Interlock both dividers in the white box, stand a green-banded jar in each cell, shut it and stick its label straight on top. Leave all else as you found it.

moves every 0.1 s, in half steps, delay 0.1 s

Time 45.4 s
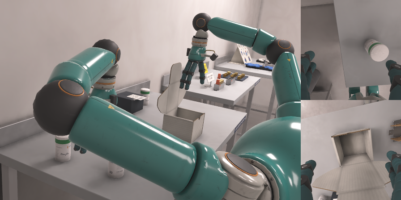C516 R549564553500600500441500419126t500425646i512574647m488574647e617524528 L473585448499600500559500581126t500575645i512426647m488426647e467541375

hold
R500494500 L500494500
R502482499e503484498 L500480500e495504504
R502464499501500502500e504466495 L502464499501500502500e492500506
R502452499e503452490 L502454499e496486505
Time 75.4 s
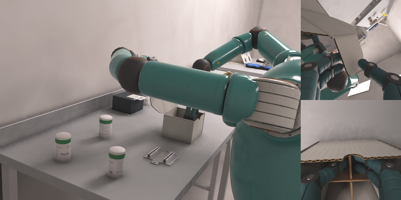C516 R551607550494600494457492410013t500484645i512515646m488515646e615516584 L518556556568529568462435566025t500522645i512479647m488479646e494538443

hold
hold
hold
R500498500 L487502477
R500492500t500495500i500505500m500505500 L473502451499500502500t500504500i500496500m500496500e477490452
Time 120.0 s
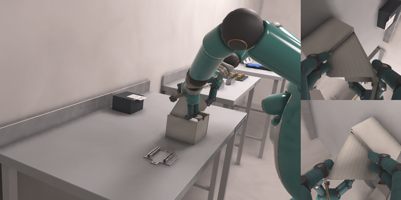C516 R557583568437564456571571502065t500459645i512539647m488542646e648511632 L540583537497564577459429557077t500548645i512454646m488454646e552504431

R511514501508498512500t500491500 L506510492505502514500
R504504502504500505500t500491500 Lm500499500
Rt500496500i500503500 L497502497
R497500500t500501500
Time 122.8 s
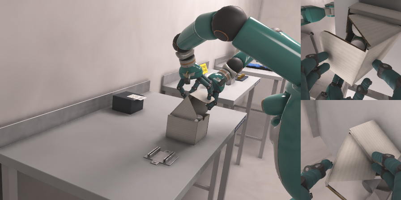C516 R559585568433561458565575507076t500453646i512546647m488546646e651517634 L552577549534589530411521540078t500547645i512452646m488453646e553502465

L502524499514498525500i500506500m500503500
L500518500512498519500t500496500i500509500m500505500
L498516501510498518500t500496500
L497512503509498516500t500495500i500508500m500505500
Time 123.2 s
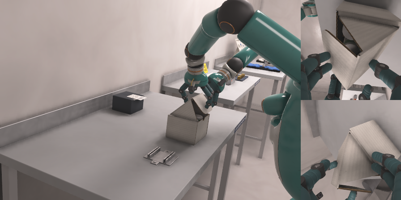C516 R559585568433561458565575507077t500452646i512546647m488546646e651517634 L553582549517590539408500540068t500542645i512456646m488458646e555497460

L496512501508498515500t500495500i500508500m500504500
L496512501508498515500t500495500m500504500
L496512501508498515500t500496500i500508500m500504500
L497508503505498509500t500496500i500508499m500504499
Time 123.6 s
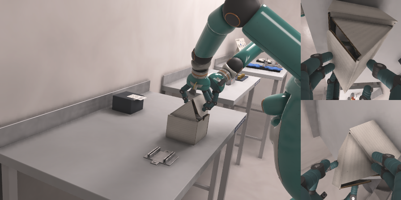C516 R559585568433561458565575507077t500452646i512546647m488546646e651517634 L552583550506589546409486539059t500537645i512460647m488463647e558492460

Lt500496500m500504499
Lt500495500
hold
Lt500497500m500502500
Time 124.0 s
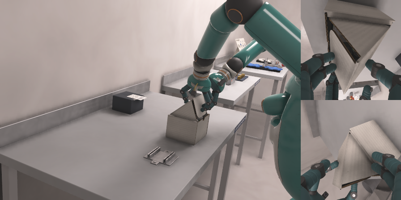C516 R559585568433561458565575507077t500452646i512546647m488546646e651517634 L552584550503588548409482538053t500535645i512463646m488466646e559490461

Lt500498500i500503500m500501500
Lt500499500
R503494516 L500508500500500503500i500501500
R508484536 L503512497504500507500t500501500i500499500m500499500
R513476545 L503510497505498509500t500501500
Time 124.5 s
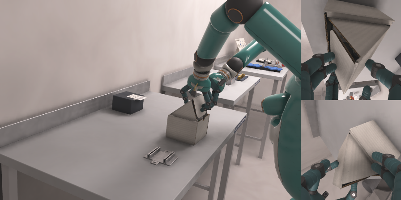C516 R559585569433562458565575507077t500452646i512546647m488546646e652516634 L552584550502588548409481538053t500535645i512463646m488466646e560490462

R518478545 L502508499502498506500
R520482541499500498500 L500506500501500504500t500499500i500501500
R519484539496502498500 L500508500501500504500t500501500i500499500m500498500
R503490540484510490500e537530512 L502508499501500504500
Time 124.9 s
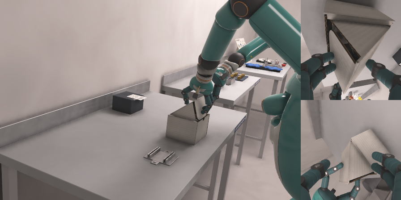C516 R563580579433561458565575506077t500452646i512546647m488546646e662511633 L552585549497586551410475537056t500536645i512462646m488465646e563486464

R483502539464520481500e506538513 L503508497502500506500i500499500
R466510538453526474500t500506500i500493500m500493500e485532513 L503510497502500506500t500504500i500497500m500497500
R454514535445532471500t500512500i500488500m500488500e467528505 L506512498i500497500
R447516533440536468500i500488500m500488500 L507512496497498497500t500506500i500494500m500495500
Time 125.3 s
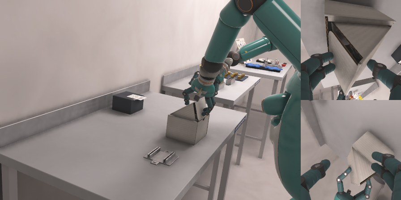C516 R560580588435559453573565481074t500454646i512545647m488545646e665518636 L553587549494585553412471536060t500539645i512460646m488463646e567483467

R445518535436536466500t500511500i500488500m500488500 L512508495491498487500t500505500i500498500
R444518536436536466500t500512500i500488500m500488500 L512506495485500474500t500505501m500496501
R444518533438538466500t500512500i500488500m500488500 L507508496477500462500
R443516532438538466500t500512500i500488500m500488500 L506512495476500457500t500500501
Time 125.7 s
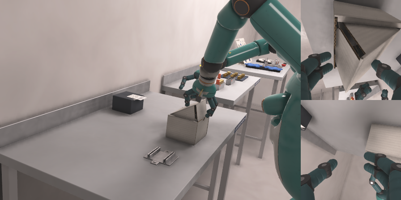C516 R548583595435551444574526438045t500468646i512530647m488530647e655525637 L556588548501588548409481537073t500547645i512456646m488458646e562488464

R444516533438536466500t500503500i500499500m500499500 L507520496481502463500
R447518533440536468500t500507498i500495499m500496499 L507524496487502477500t500498501
R447518533440538468500t500505500i500494500m500495500 L506516498494500487500t500497500
R447518533438538466500i500495500m500495500 L503496500498500494500t500496500
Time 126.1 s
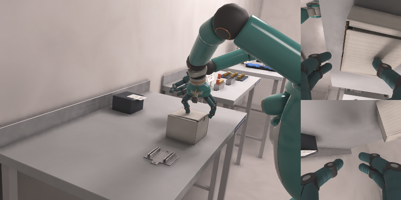C516 R536587602431541441554474420027t500478645i512522647m488522646e645533636 L557591547523591536408508538075t500549646i512456646m488457647e553502461

R447518533437536468500i500496500m500496500 L498470501497504500500t500495500
R447518533440536468500t500505498i500496499m500496499 L488452505499516508500t500495500i500505501m500505500
R446518532440538468500t500501500i500499500m500499500 L475462511501542523500t500495500
R447518531438538466500 L465480515502562536500t500495500i500505500m500505500
